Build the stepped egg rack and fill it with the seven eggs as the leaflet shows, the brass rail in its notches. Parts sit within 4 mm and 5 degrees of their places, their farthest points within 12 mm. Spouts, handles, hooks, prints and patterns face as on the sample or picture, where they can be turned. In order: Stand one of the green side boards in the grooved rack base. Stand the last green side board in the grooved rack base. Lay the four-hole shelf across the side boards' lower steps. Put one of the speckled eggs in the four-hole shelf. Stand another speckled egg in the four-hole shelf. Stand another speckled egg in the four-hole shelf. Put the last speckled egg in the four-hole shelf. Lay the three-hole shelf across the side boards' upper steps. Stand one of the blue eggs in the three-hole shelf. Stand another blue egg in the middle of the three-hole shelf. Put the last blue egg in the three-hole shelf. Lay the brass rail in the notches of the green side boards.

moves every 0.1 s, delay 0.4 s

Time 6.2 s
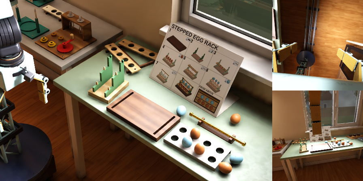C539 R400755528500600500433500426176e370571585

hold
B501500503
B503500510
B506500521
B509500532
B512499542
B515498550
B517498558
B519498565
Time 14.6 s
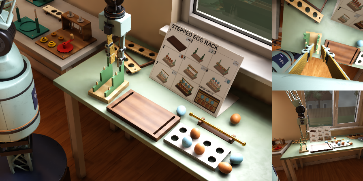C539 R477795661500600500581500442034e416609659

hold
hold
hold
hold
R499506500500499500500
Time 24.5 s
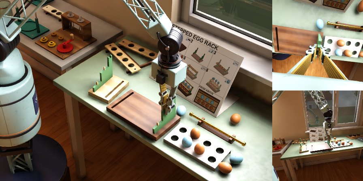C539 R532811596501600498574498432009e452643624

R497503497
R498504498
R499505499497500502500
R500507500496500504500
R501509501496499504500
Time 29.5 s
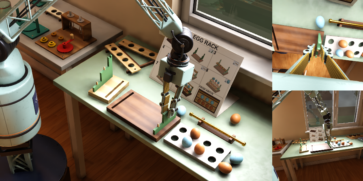C539 R534815598488598486574499432024e461650630

R480460519502499500500
R471472529502498499500
R464487535503498499500
R461497538503498500510
R461505537503498500500
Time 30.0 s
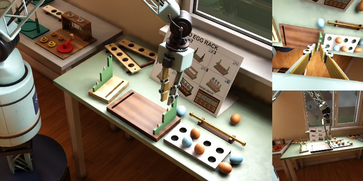C539 R532796600489599487574499433024e450640633

R461507538504498500500
R461509538504498500500
R461509538504499500500
R461508538504499500500
R461508537504498500500
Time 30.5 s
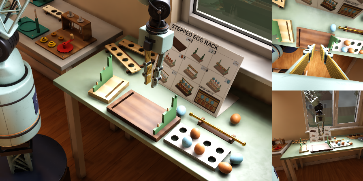C539 R514789619494599490577498436024e433626643

R462509537504498500500
R461509538504498500500
R461509538504498500500
R461508537504498500500
R463507535504498500500
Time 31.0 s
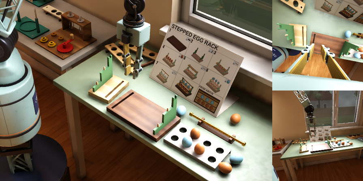C539 R493793640497600493579498439034e420619651

R467507533504499501500
R472507527504499501500
R478506521
R485503514
R492502509
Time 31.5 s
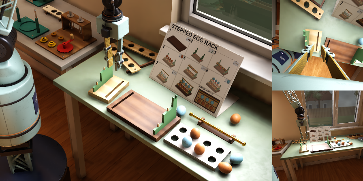C539 R473798660501600497581498442034e409614660

R497501504
hold
hold
hold
R500506500
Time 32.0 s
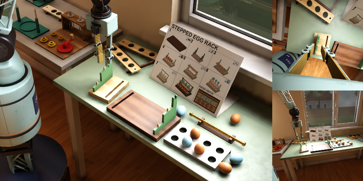C539 R463800671501600499582499443034e405612664

R500513500501499501500
R500523500
R500531500
R500532501
R499527500
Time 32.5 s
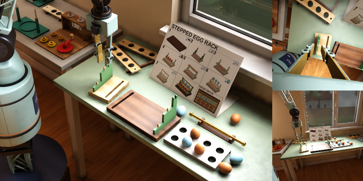C539 R463801671500600500582500443034e406613664

R499518500
R500512500
R500505500
hold
hold
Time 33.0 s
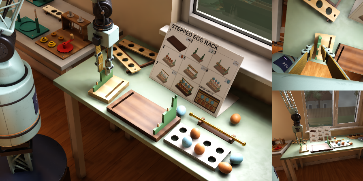C539 R463815671499600501582502443034e423620665

hold
R500500500500500500466
hold
hold
hold
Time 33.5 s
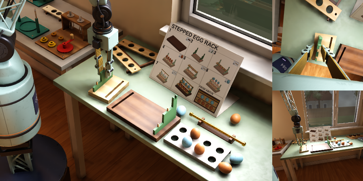C539 R463819671499600501582501443034e426622666

hold
hold
hold
hold
R500492500
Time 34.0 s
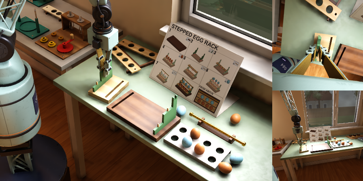C539 R463819671499600501582501443009e426622666

R501483499
R505472493500501500500
R513468485501502500500
R522476474501504500500
R530489465500505501500
R534497460499505501500
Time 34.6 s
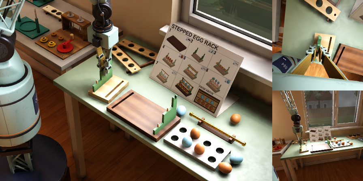C539 R463815671499600501583501444009e422620665

R534499460498505500500
R532503463498505499500
R528507467498505499500
R520512475
R513515485498502498500
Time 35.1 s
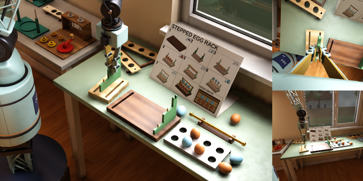C539 R475805656498600504578504438009e418618655

R506514493
R502509498498500499500
R500505500
hold
R500501500
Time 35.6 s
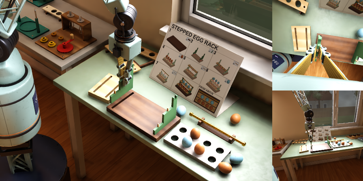C539 R487809640498600504574504433009e429623646

hold
hold
hold
R499502500502500498500
R499504499504501497500
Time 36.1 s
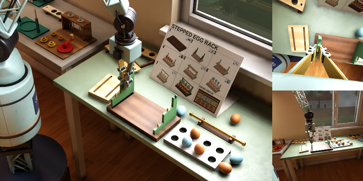C539 R488812640499600502574502433009e431625646

R499506498503501497500
R500506498502500498500
R499505498
R498504497
R498506499499500502500
R499508500496500504500
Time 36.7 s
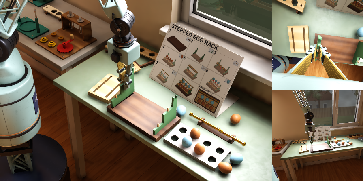C539 R487813639502600505573502432009e431625644

R501510502495500504500
R501511502497500503500
R500512502499500501500
R500512501
R499511501
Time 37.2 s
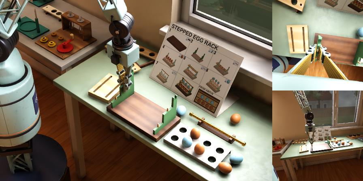C539 R487815639501600505574502432009e433626643

R500510500
R500509500
R500509500
hold
hold
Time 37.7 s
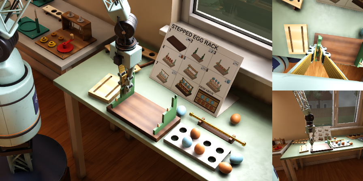C539 R488819640499600502573502432009e437628645

R500504500
R500500500
R500499500
hold
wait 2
R500500500500500500515
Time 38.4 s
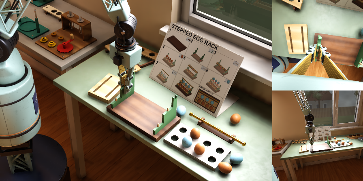C539 R488819640499600502573502432009e437628645

hold
hold
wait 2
R500501500
hold
hold
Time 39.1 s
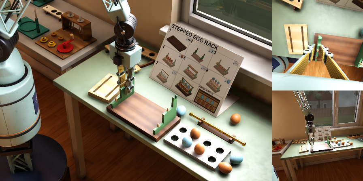C539 R488819640499600502573502432024e437628645

hold
R500494500
R500486500
R500474500
R500465500500501500500
R500455500500505500500
R501450500500510501500
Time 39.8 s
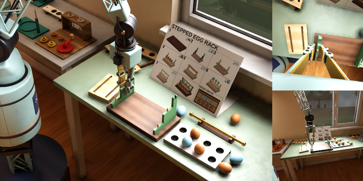C539 R488818640499600502573502432024e436628645

R500451502500515501500
R499456505500518501500
R499462513499519501500
R497468521500519501500
R496481532500519501500
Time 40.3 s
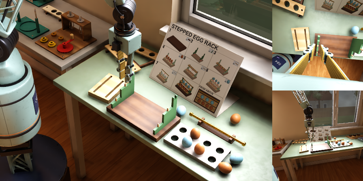C539 R488797640500600502568502427024e419618648

R494494538500519501540
R495507542500519501540
R494513540501519501540
R494518540502519501540
R494520540502519501500
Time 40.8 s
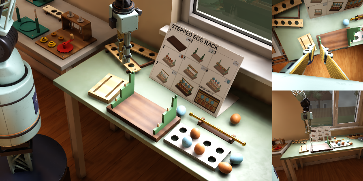C539 R487778648500600501539501408024e403611653

R494520539501519500500
R494519539501519500500
R494519539502519500500
R494520539502519500500
R493520539502519500500
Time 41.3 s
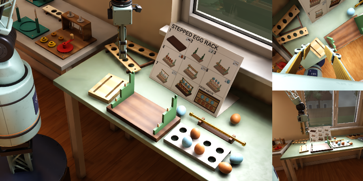C539 R484785670499600500503500400074e406613663

R494520539502518500500
R494519539502519500500
R494520539502519500500
R494520539502519500500
R494520539502519500500
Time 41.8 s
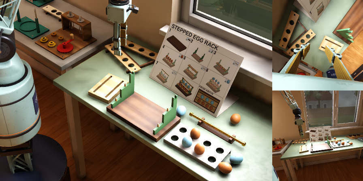C539 R482795691499600499468499405074e413616674

R494520539502519500500
R494520539501518500500
R494521538501517499500
R494521536502516499500
R495520530502511500500
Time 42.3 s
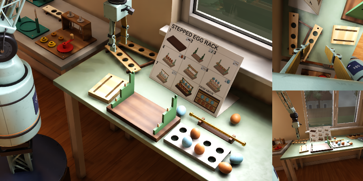C539 R479806712500600499436499423074e421622688

R497518524502506500500
R498515515502503500500
R498510507
R499505503
R499502501
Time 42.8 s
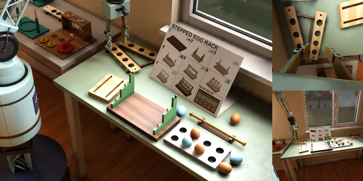C539 R477816731500600498416499445074e426629703

hold
hold
R500506500
R500513500
R500521500
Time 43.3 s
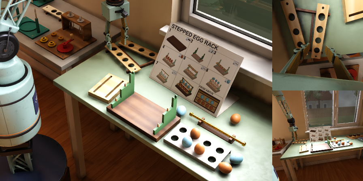C539 R476821736500600499415500447074e429632707

R500523500
R500519501501500500500
R500513500
R500505500
hold
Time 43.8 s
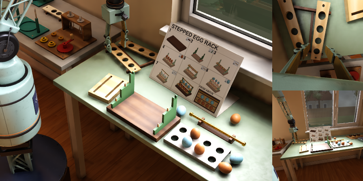C539 R476826735500600499415499447074e433635709

hold
hold
R500500500500500500473
hold
hold
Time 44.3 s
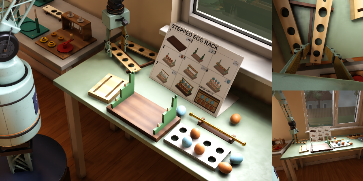C539 R476832736500600500415500447074e437639711

hold
hold
hold
hold
hold
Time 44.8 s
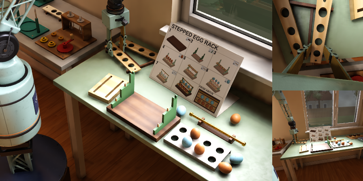C539 R476832736500600500415500447055e437639711

R500494500
R500487499
R500474498
R501462497500499500500
R501453490499498500500
R503451481499497500500
R504456470500497501500
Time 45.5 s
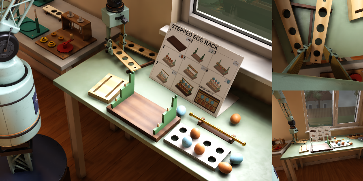C539 R476828735500600500415500447055e435637710

R506463461500497501500
R507473452499497501500
R507481447498497500500
R508487445498497500500
R507489444497497500500
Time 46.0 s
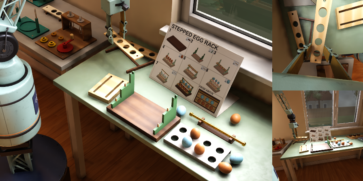C539 R477804725500600502417501444055e419623695

R507491444497497500500
R508491444497497500500
R508491443497497500500
R508491444497497500500
R507490444497497500500
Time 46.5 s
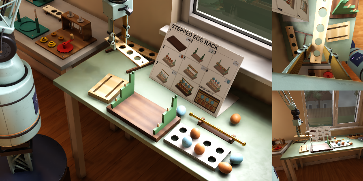C539 R480795697500600503421502439055e412616676

R508490444496497499500
R508491444496497499500
R507491444497497500500
R507492444497497500500
R508493444497497500500
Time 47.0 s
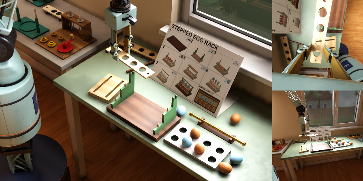C539 R484789667500600503425502434055e409614661

R508500444497497500500
R507510445497497500500
R506526454497497500500
R505539465497497500500
R504548479
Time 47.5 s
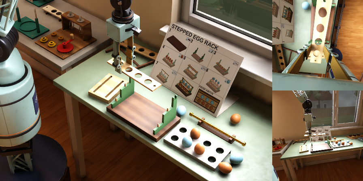C539 R487785637501600503429502430055e407613649

R501549490497498499500
R500543497
R499533499
R500522500
R500513501
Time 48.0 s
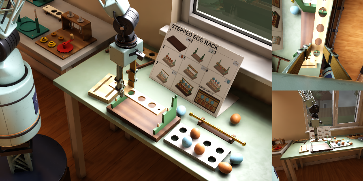C539 R489803618499600502432501427055e422621636

R500506501
R500502500
hold
hold
hold
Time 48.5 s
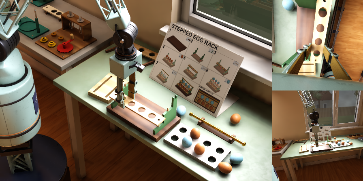C539 R489816617500600500433500426055e434628633

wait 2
R500504500500501500500
R500508500
R500510500
R500509500
R500509500
R500509500
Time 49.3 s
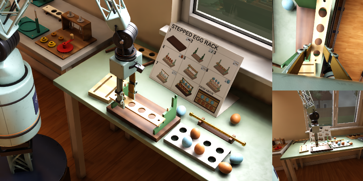C539 R489817617500600500432500426055e435629633

R500509500
R500510500
R500511500
R500510500
R500508500
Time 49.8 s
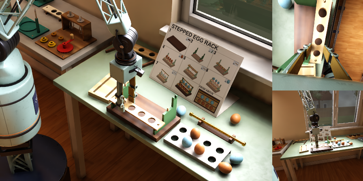C539 R489822617500600500432500427055e439631631

hold
R500508500
hold
hold
R500503500
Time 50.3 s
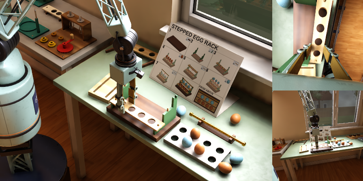C539 R489824617500600500432500427055e440633631

R499499500
R499498500
R500498500500500500490
R500498500
hold
hold
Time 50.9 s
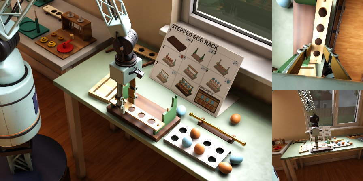C539 R489824617501600500432500427055e440632631

hold
hold
R500500500
R500501500501500501510
hold
hold
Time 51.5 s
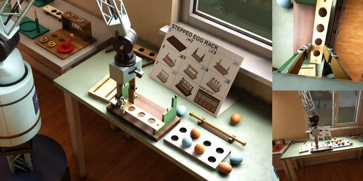C539 R489824617501600499432500427055e440632632

hold
hold
hold
R500495500
R500488499
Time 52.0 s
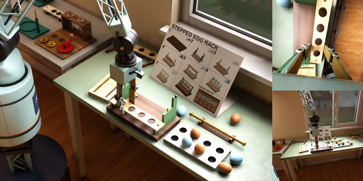C539 R489824617500600500432500427065e440633631

R502477497
R506470492
R514471479
R524477466500499500500
R529487459
R530495457500499500489
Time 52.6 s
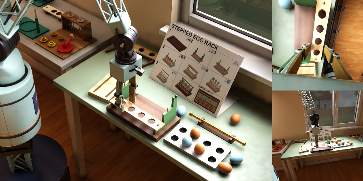C539 R490819617500600500432500427065e436630632

R532502456
R533504456
R535505459
R538505461498499499500
R541506464
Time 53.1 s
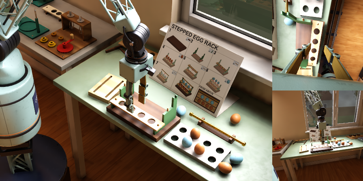C539 R501808600500600501433501426064e434630625

R543506468
R546505471
R548505474498499498500
R549506477
R549506480499499498500
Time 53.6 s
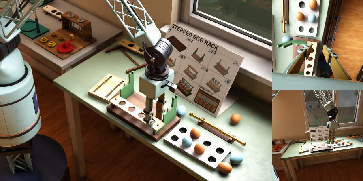C539 R520810578499600502434501425054e445642612

R548505482
R544505483
R536504486
R528504489
R519502493
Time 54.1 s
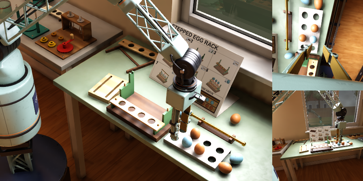C539 R545812564499600501435500424054e460658604

R512502496499499498500
hold
hold
R500501500
hold
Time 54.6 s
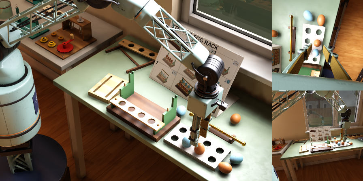C539 R562813557499600501435500424054e470672600

hold
hold
R500504500
R500510500
R500520500
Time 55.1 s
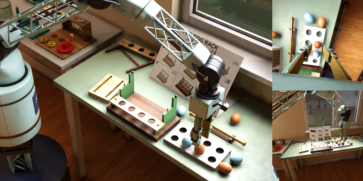C539 R564814556500600500436500423054e470672600

R500526500
R500527499
R500522500
R500516500
R500510500
R500503500
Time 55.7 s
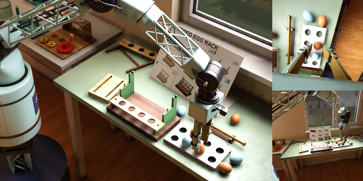C539 R564821556500600501436500423054e472675599

hold
hold
hold
R500500500500500500486
hold
